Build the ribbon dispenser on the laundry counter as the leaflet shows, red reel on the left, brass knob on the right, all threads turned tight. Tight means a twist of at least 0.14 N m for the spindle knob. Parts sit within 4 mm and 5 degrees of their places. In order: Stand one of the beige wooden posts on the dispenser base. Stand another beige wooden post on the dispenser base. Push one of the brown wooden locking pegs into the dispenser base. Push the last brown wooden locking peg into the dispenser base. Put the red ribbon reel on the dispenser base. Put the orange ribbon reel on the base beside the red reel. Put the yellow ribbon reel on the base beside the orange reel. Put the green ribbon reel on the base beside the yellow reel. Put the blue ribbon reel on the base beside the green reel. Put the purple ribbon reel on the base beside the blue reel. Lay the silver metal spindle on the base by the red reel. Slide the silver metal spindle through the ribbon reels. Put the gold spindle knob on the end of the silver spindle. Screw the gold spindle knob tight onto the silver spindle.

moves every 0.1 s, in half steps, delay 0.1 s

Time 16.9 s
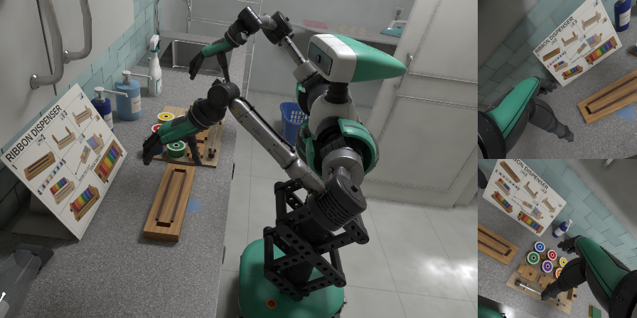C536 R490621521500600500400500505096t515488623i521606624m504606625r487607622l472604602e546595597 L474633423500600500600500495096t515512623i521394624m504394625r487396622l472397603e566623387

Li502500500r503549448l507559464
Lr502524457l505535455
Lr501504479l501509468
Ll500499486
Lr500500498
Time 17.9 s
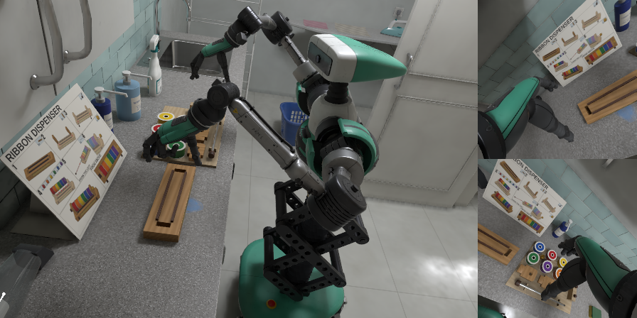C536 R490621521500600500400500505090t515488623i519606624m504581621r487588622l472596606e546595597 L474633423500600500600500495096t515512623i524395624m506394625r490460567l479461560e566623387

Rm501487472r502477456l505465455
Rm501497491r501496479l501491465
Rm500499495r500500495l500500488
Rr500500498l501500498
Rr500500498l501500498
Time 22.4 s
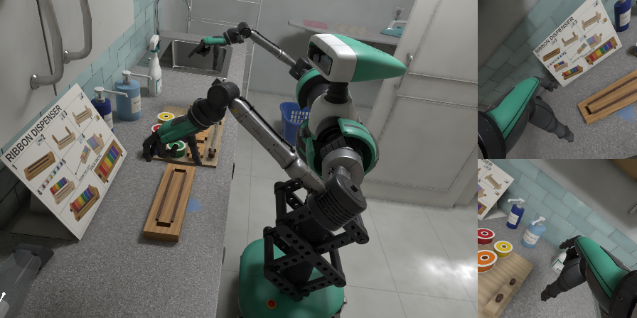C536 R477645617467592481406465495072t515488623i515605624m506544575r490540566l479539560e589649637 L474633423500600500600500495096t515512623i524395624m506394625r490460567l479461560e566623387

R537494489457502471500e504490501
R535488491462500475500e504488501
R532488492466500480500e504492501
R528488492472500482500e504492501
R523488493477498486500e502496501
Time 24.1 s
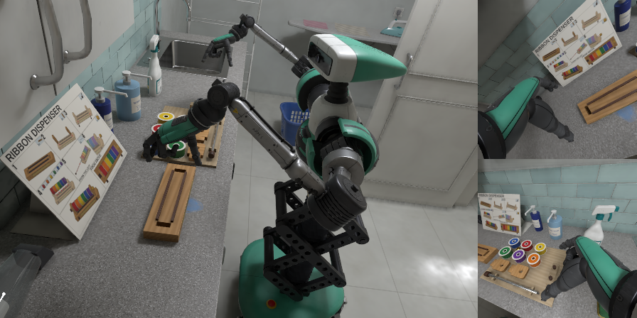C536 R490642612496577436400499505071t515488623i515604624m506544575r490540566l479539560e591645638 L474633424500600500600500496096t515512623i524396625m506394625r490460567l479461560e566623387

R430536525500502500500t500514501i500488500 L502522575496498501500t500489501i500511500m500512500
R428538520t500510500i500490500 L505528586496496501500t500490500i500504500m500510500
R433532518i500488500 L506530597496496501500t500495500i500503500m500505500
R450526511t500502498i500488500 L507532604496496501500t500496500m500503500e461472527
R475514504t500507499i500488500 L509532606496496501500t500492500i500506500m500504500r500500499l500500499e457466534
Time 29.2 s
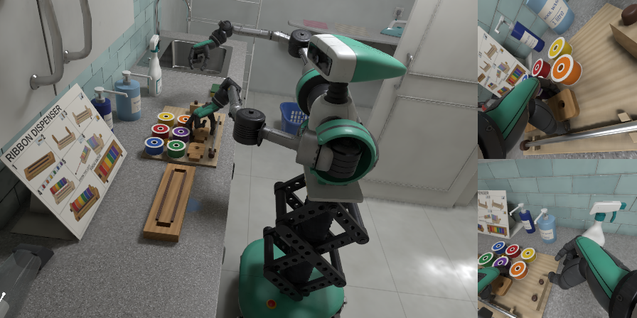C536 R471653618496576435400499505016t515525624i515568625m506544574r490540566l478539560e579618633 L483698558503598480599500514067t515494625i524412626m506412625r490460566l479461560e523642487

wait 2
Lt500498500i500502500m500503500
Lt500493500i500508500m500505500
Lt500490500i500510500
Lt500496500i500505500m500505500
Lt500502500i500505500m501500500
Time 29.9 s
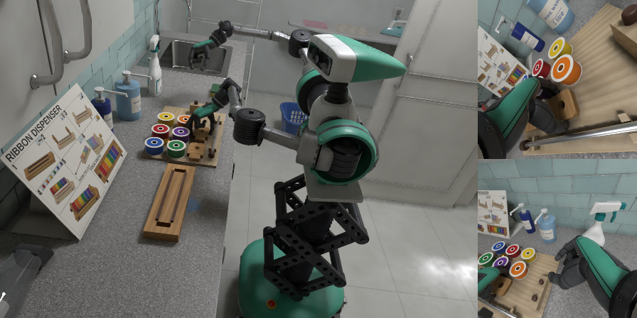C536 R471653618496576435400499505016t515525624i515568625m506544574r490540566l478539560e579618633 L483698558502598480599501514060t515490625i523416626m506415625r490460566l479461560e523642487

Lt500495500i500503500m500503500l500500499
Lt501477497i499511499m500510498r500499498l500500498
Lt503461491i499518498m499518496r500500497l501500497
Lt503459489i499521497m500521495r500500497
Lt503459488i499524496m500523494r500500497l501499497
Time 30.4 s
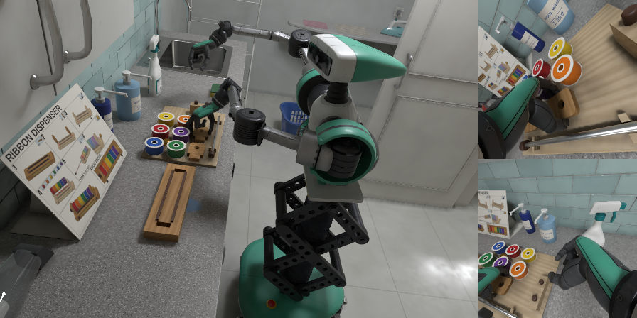C536 R471653618496576435400499505016t515525624i515568625m506544574r490540566l478539560e579618633 L483698558502598480599501514055t516486625i523418625m506415625r490460564l479461558e523642487

Lm500524494r500500497
Lt502462489i498523496m499523494r500500497l500500498
Lt501467491i498519497m499519496r500500497l500500498
L500500500t501474494i499516498m499516497l500500498
L503490499t500479497i499513499m500513498r500499497l500499498
L503478497t500481497i500511499m500512498l500499498
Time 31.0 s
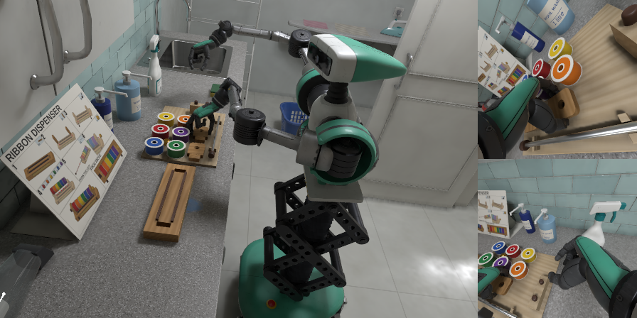C536 R471653618496576435400499505016t515525624i515568625m506544574r490540566l478539560e579618633 L483698558502598480599501514055t516487624i523418625m506416625r490460559l479460554e523642487

L503456492t500482498m500511498
L501440479503500499500t500482497i500509499m500510498r500499499l500499499
L497434453513500500500t501476496i499511499m500512498l500499499
L492438423522500499500t502467493i499516498m499516497r499499499
L487448399530500499500t502463491i498518497m499519496r499499499e467490352
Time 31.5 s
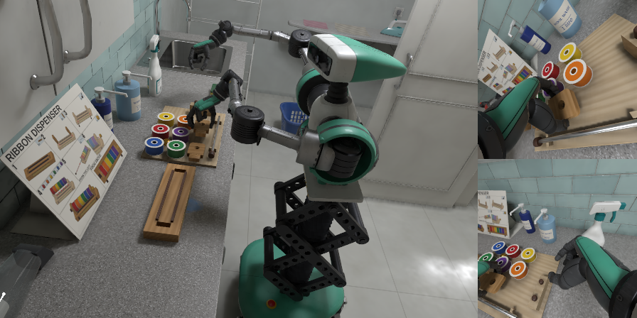C536 R471653618496576435400499505016t515525624i515568625m506544574r490540566l478539560e579618633 L483687553502599483599500514055t515488624i524419625m507416625r490459557l478459552e520637479

L487458388536502499500t502462490r499498499e481502336
L486468384539502498500t502463491e500514329
L486472384539502498500t502465492i499517497m500517496e520524332
L486478384539502498500t502469493i499516498m500516496e539530338
L486480384539502498500t501473495i499513498m500514497e558530344
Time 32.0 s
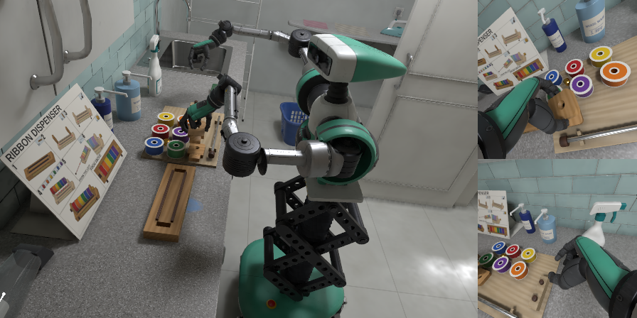C536 R470652618496576435400499505016t515525624i515568625m506544574r490540566l478539560e579618633 L480676527503599515599496512054t515488624i523419625m506417625r490457556l478458551e518639438

L487484382539502498500t501476496i499511499m499512498e576528355
L487486382539502498500t501478497i499510499m499511498e591526368
L486488384539502498500t501480497m500510498e603520382
L486490384539502498500i500510499e610510398
L488492384539502498500t501475496i499512499m500512498e613500413
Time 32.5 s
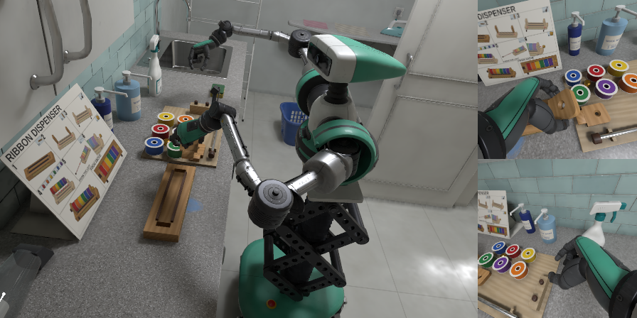C536 R471652617496576435400499505016t515525624i515568625m506544574r490540566l478539560e579619633 L476672498504588548599491508055t515488624i523419625m506417625r490457556l478458551e538646402

L488494384539502498500t502470494i499515498m499515497
L486494386539502498500t502467493i499516498m499517496
L486498386539502498500
L486500386539502498500
L486502386539502498500t502468493m500516496
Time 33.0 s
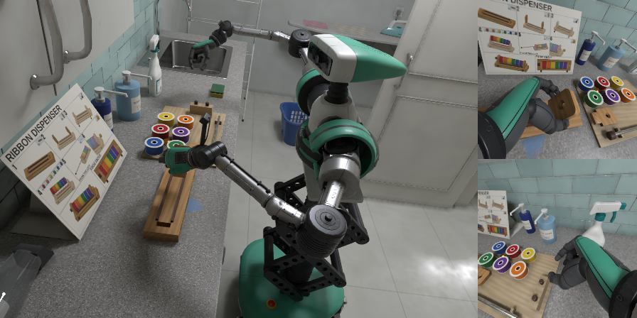C536 R471652618496576435400499505016t515525624i515568625m506544574r490540566l478539560e579618633 L473669468506566575599488503055t515488624i524419626m506417625r490457556l478458551e565645385

L486504386540502499500
L485508387540502499500t502470494i499514498m500515497
L485512387540502501500t502472495m500514497
L486520392538502500500t502473495i499513498
L488530410532502500500m499513497
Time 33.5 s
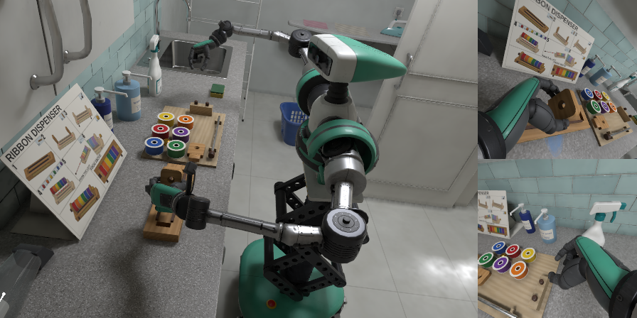C536 R471652618496576435400499505016t515525624i515568625m506544574r490540566l478539560e579618633 L469671439506537593599487499055t515488624i524419625m506417625r490457556l478458551e574644383

L491538432521502501500t501474495i499512498
L494536460511502499500e486542510
L499528483504500499500t501475496e494532506
L501514496t502474496
hold
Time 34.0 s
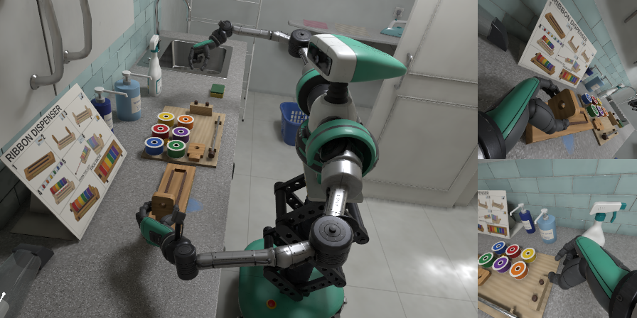C536 R470652617496576435400499505016t515525624i515568625m506544574r490540566l478539560e579618633 L467679423507521598599487496055t516488624i524419625m506417625r490457556l478458551e570652385

hold
Lt501472495i499513499
Lt501471494m500514497
Lt502470494i499514498
Lt502469494i499515498m500515497
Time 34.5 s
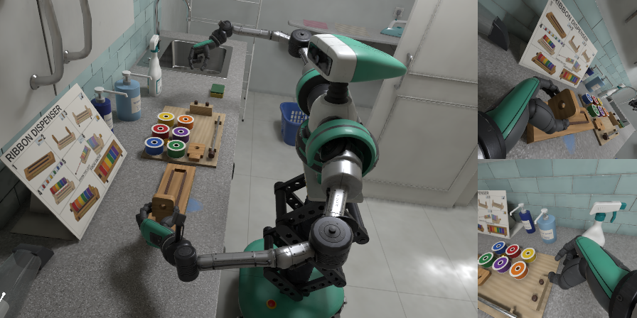C536 R471653618496576435400499505016t515525624i515568625m506544574r490540566l478539560e579618633 L467679423507521598599487496055t516488624i524419625m506417625r490457556l478458551e570652385

Lt502468493
L500500500
L501506503501498498500t502470494
L501512504501498496500
L501510504t501471494i499514498m500514497
Lt501472495i499513498
hold
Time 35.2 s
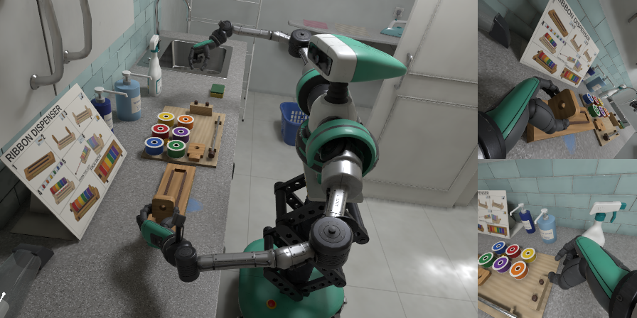C536 R471653618496576435400499505016t515525624i515568625m506544574r490540566l478539560e579618633 L467681424506520598599486497055t516488624i524420625m506417625r490457556l478458551e570653385

Lt501474495m500513497
Li499512499
hold
hold
L500502500500498500500t502472495i499513498
L500504500
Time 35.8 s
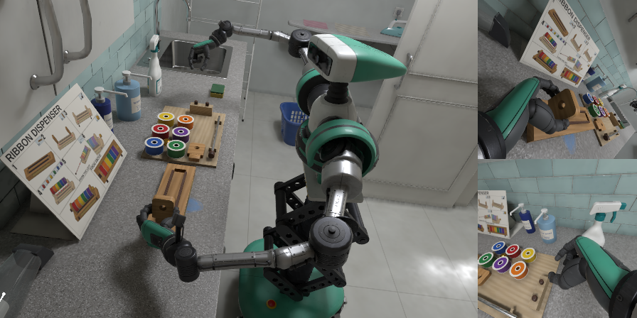C536 R471653618496576435400499505016t515525624i515568625m506544574r490540566l478539560e579618633 L467681424506520598599486497055t515488624i524419626m507417625r490457556l478458551e570653385

L501506498e504510501
L501508498e501516503
L500510500e501514503
L499506502e501508503
hold
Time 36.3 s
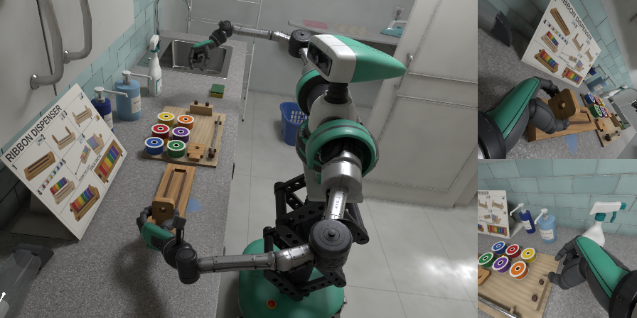C536 R471653618496576435400499505016t515525624i515568625m506544574r490540566l478539560e579619633 L467683424505520598599486498055t516488624i524419625m507417625r490457556l478458551e571655385

hold
hold
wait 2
L500506500
L500516500
L500522500e498520506
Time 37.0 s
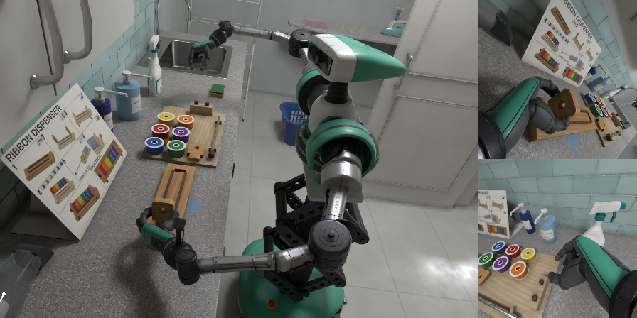C536 R471652618496576435400499505016t515525624i515568625m506544574r490540566l478539560e579618633 L467684424505520598599486498055t516488624i524419625m507417625r490457556l478458551e570655385

L500524500e500522506
L502520501e501518504
L502512501t504474496e499514504
hold
hold
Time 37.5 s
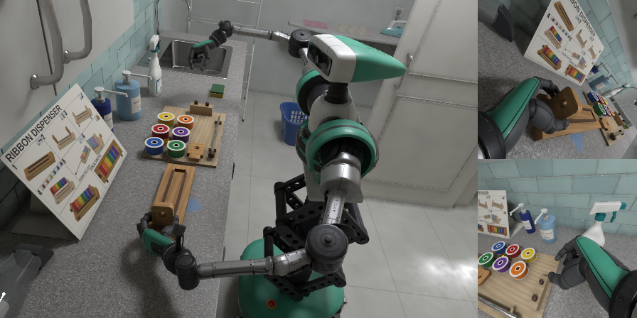C536 R471652618496576435400499505016t515525624i515568625m506544574r490540566l478539560e579619633 L467689424505520598599486497054t515488624i524419625m507417625r490457556l478458551e570660386

hold
Lt503473495m499513498
Lt504471494i499514498
hold
Li498515498m499514497
hold
Li498514498m499513497
L502500501501500503500
L503502499500500506500t503473495
L502504501500500506500e505514504
L502506501501500504500e504520506
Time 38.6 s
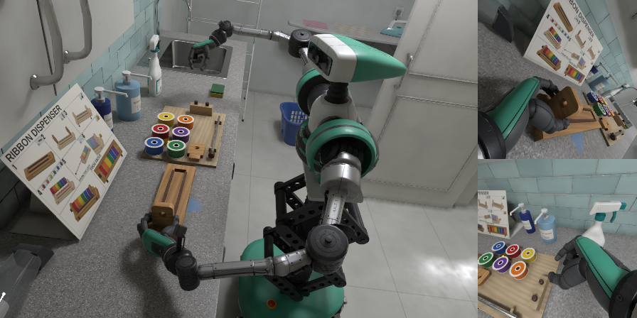C536 R471653618496576435400499505016t515525624i515568625m506544574r490540566l478539560e579618633 L467689424505520598599488497054t516487625i523419625m506417625r490457556l478458551e570661387

L502508501
hold
L500502500
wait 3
Lt500473495
hold
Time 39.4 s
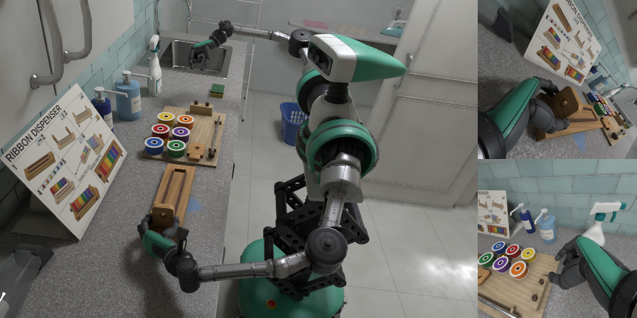C536 R471652618496576435400499505016t515525624i515568625m506544574r490540566l478539560e579618633 L467691424504520598599490497054t517488625i523419625m506418625r490457556l478458551e571664388

hold
Lt500486498i500507499m500506499
Lt501500500i500500501m500501500
Lt501501500i500499500m500499500
Lt501501500i500498500m500498500
Lt500501500i500498500m500498500
Lt500502500i500497500m500497500
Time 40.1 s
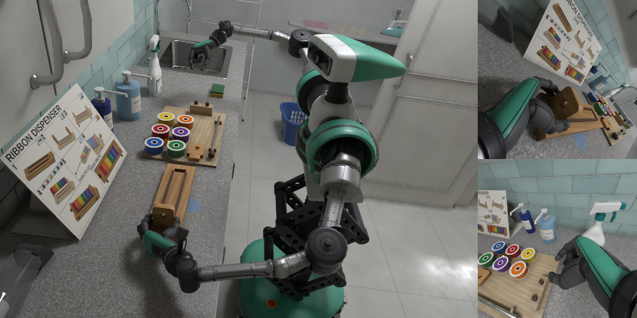C536 R471653618496576435400499505016t515525624i515568625m506544574r490540566l478539560e579618633 L467691424504520598599490497059t517490625i524417625m506416625r490457556l478458551e571664388

Lt500507500i500495500m500494500r500502504l501502502
Lt499505500m500496500r500501503l501503503
Lt499503500m500499500r500502507l501502505
Lt499500500r500500504
Lt499499500r500500504l500500503
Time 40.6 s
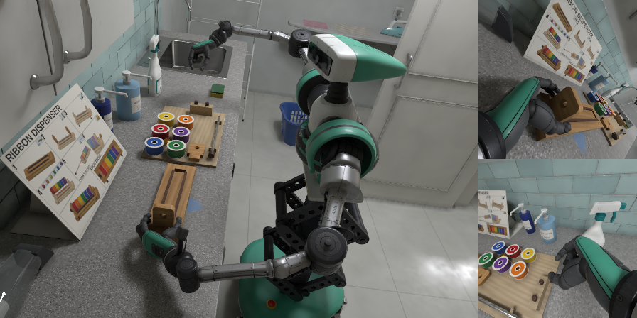C536 R471653618496576435400499505016t515525624i515568625m506544574r490540566l478539560e579618633 L467691424504520598599490497069t516496625i524412625m506411625r490458560l479461554e571664388

Lr500500502
Lr500500502l500500502
Lr500500502
Lr500500502l501500502
L501496496r500501501
L501490490499500502500r500501501e502506501
L500480481e504504501
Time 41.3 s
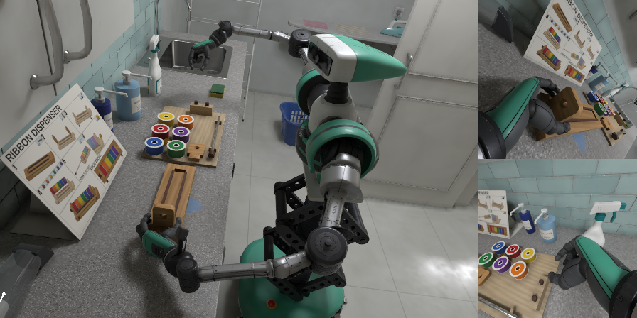C536 R471653618496576435400499505016t515525624i515568625m506544574r490540566l478539560e579618633 L467691424504520598599490497068t515495625i524412625m506412625r490459565l479461559e571663387

L499466477e502500501
L500446481493500502500e504488495
L502428494483502501500e509476491
L503416516473502504500e511462485
L506414538466504506500e513442481
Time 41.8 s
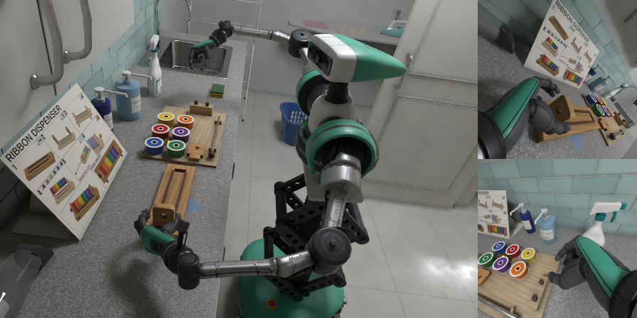C536 R471652617496576435400499505016t515525624i515568625m506544574r490540566l478539560e579618633 L467680419505525597600491498068t515495625i524412625m506412625r490459566l479461559e572662387

L510426558464504507500
L510438571462504506500
L511454582462504506500
L511466588462504506500
L514478591462504506500
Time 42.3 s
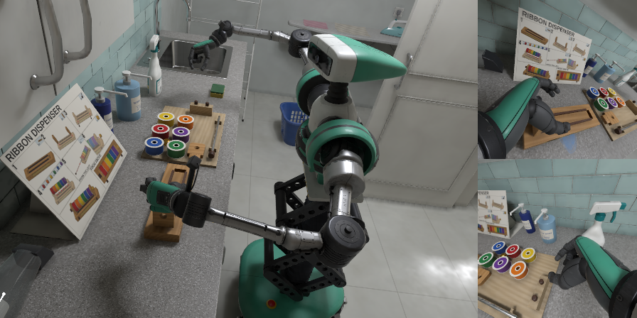C536 R471652618496576435400499505016t515525624i515568625m506544574r490540566l478539560e579618633 L469663434506555583600495496068t515495625i524412625m506412625r490459566l479461559e574649383

L513486593462504506500
L513494595462502506500
L512500597462502506500
L513504595462504506500
L511506594462504506500
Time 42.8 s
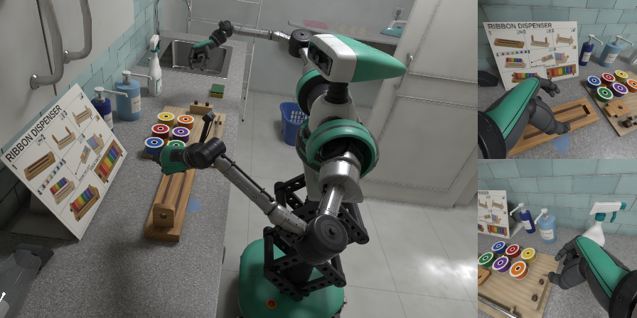C536 R471652617496576435400499505016t515525624i515568625m506544574r490540566l478539560e579618633 L473661458506580560600498493068t515495625i524412625m506412625r490459566l479461559e563653387

L511510594462504506500
L513512595462504506500
L513516595462504506500
L513520595462504506500e418492574
L513524593462504506500e423480578
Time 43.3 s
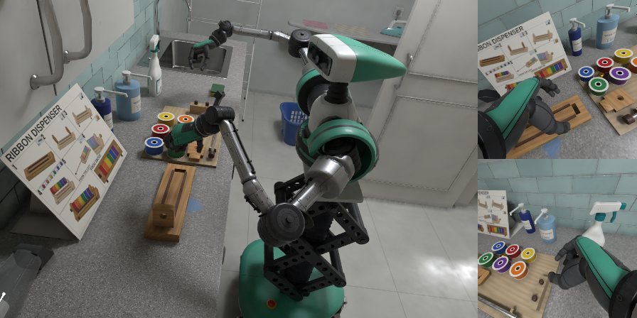C536 R471652618496576435400499505016t515525624i515568625m506544574r490540566l478539560e579618633 L476665482503596529599500489068t515495625i524412625m506412625r490459566l479461559e542657402

L513524593462504506500e427476585
L513528593462504506500
L514530591462504506500
L514534589462504506500
L513538589462504506500
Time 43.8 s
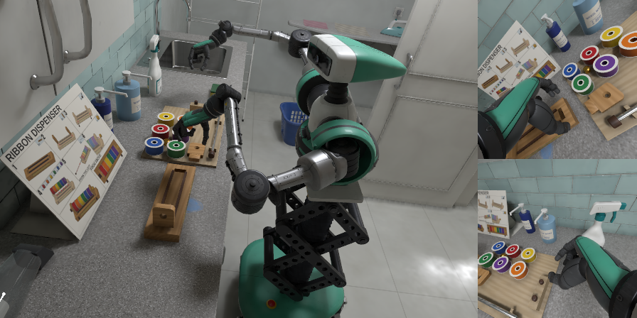C536 R470653618496576435400500505016t515525624i515568625m506544574r490540566l478539560e579619633 L479672505499600495599501485068t515495625i524412625m506412625r490459566l479461559e523653425

L513542587465504505500
L512548584469504504500e482476604
L510550571475504504500e489466583
L509544549486502504500e494468555
L506530527e497482527
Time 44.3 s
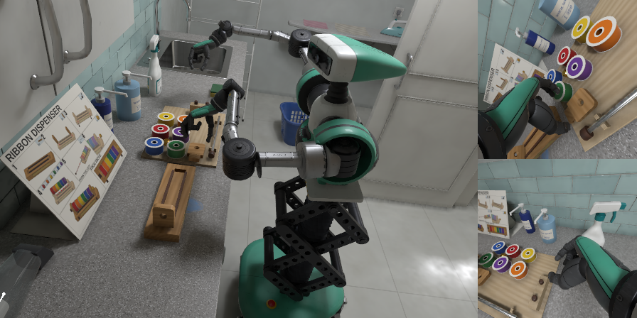C536 R470652618496576435400499505016t515525624i515568625m506544574r490540566l478539560e579618633 L482683526494594465598500481068t515495625i524412625m506412625r490459566l479461559e516647452

L501512511
hold
hold
hold
hold
